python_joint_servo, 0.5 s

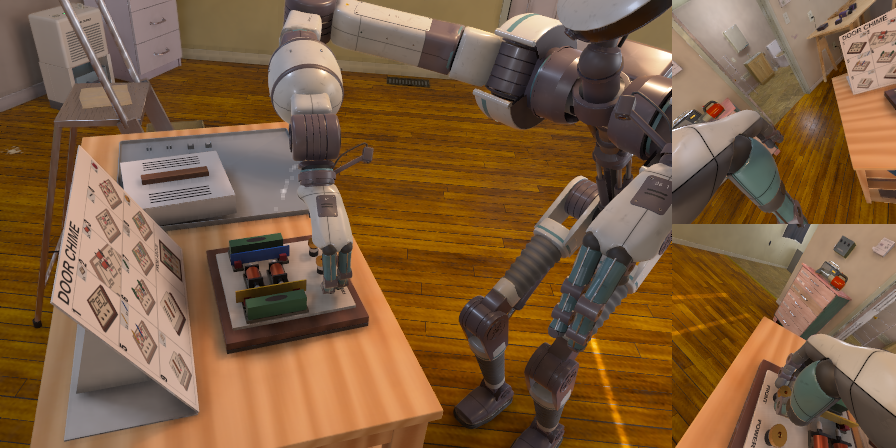R joints 140 56 -113 118 94 -41 -1, 665 -131 66, -1 -1 -100, 50 87 -1, 13, tips 21 41 153, 34 74 154, 9 76 153. L joints 129 70 -66 129 76 -94 61, 617 291 295, 0 0 -100, -100 -9 0, 119, tips 22 14 152, 30 -130 154, 6 -130 154. Torso joints 314. Base. Camera 1180 470 732, -54 -62 -57, -78 63 5
right.servo_j([2.447, 0.985, -1.974, 2.058, 1.640, -0.714, -0.024])
right.gripper.move(0.013)
right.move_thumb(0.021, 0.041, 0.153)
right.move_index(0.034, 0.074, 0.154)
right.move_middle(0.009, 0.076, 0.153)
left.servo_j([2.251, 1.228, -1.150, 2.255, 1.325, -1.636, 1.057])
left.gripper.move(0.119)
left.move_thumb(0.022, 0.014, 0.152)
left.move_index(0.030, -0.130, 0.154)
left.move_middle(0.006, -0.130, 0.154)
torso.move(0.314)
base.move(0.000, 0.000, 0.000)

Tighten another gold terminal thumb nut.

right.servo_j([2.321, 0.983, -1.825, 2.208, 1.037, -1.004, 0.964])
right.gripper.move(0.000)
right.move_thumb(0.023, 0.061, 0.147)
right.move_index(0.032, 0.067, 0.152)
right.move_middle(0.009, 0.070, 0.151)
left.servo_j([2.281, 1.236, -1.193, 2.257, 1.327, -1.617, 1.060])
torso.move(0.317)
